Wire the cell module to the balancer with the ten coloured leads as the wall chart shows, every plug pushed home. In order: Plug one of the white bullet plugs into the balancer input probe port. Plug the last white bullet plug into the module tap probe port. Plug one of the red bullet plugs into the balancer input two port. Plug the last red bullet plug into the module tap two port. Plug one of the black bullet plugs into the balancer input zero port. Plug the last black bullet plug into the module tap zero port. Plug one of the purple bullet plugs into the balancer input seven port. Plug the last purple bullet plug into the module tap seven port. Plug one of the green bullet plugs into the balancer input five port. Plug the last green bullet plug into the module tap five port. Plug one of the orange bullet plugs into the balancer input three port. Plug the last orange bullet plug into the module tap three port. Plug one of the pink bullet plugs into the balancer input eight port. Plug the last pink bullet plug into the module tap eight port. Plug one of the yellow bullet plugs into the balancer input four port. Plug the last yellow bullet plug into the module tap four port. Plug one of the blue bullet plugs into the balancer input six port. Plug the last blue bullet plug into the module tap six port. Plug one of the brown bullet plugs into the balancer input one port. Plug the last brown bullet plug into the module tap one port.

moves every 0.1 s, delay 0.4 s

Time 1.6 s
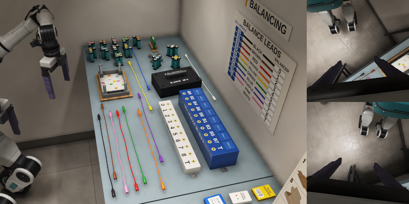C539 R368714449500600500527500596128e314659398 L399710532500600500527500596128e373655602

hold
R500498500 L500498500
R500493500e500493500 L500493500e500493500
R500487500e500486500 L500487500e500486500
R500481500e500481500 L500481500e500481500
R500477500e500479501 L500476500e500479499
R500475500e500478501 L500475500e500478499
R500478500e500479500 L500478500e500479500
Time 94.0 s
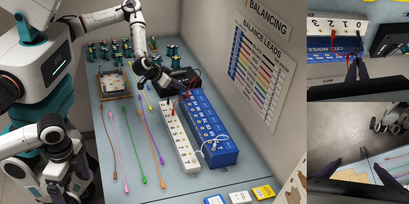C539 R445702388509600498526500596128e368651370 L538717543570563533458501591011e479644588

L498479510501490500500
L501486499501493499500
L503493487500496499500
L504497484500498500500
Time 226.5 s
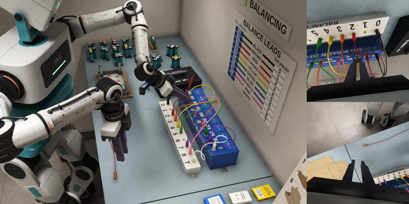C539 R475702426509600498526500597024e411638381 L542720523573566516478501598011e481642578

L499512500
L499516500
L499520500
hold
L498514500
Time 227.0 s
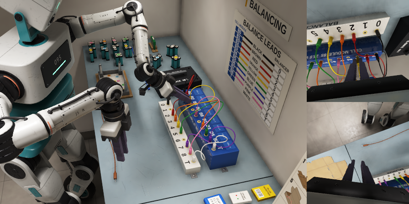C539 R475702426509600498526500597024e411638381 L542721523573566516478501597011e481643578

L498507500e499496501
L499501500
L499500500
hold
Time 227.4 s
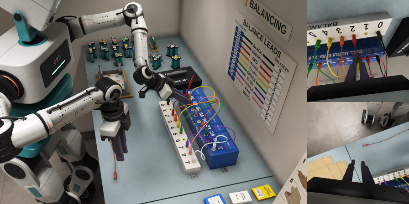C539 R475702426509600498526500597024e411637381 L543722523576563517477501597011e482645577

hold
hold
L499500500500500501514
hold
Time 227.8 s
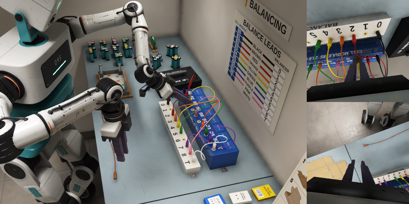C539 R476702426508600498526500597024e411638381 L542722523573566516478500598011e481643578

hold
L499500500500500500500
hold
hold
L500499500
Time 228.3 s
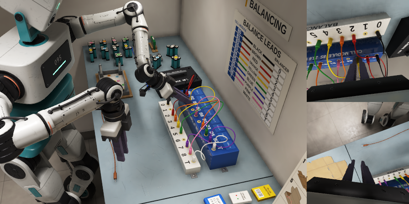C539 R476702426509600498526500597024e411638381 L542722523573566516478500598016e481643578

L496495499
L490489498
L483480496
L479471495
L478465495e493477502
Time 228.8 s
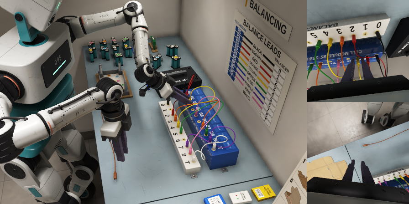C539 R476702426509600498526500597024e411638381 L542722523573566516478500598025e481643578

L478464496500499501500
L480468501499495505500
L482475509497489509500
L483486519494482515500
